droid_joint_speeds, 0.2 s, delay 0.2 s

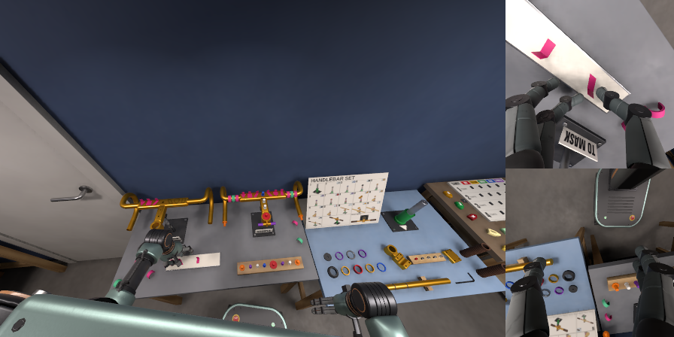R joints -40 14 128 12 -88 -85, 203 -270 944, -2 2 -100, -6 100 2, 126, tips 0 -75 146, 12 74 147, -12 74 147. L joints -14 22 86 22 -74 -42, 317 374 831, -2 0 -100, -76 65 2, 35, tips 0 18 146, 12 -52 147, -12 -16 147. Torso joints 932. Base. Head 6 47. Camera 130 9 1693, 68 7 -73, 11 -99 0

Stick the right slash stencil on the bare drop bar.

[0.00, 0.00, 0.00, 0.00, 0.00, 0.00, 0.00, 0.000, 0.000, 0.000, 0.000, 0.000, 0.000, 0.000, 0.000, 0.000, 0.00, 0.00, 0.00, 0.00, 0.00, 0.00, 0.83, 0.000, -0.016, -0.005, 0.000, 0.000, 0.000, 0.000, 0.012, -0.007, 0.000, 0.000, 0.000, 0.00, 0.00, 0.00]
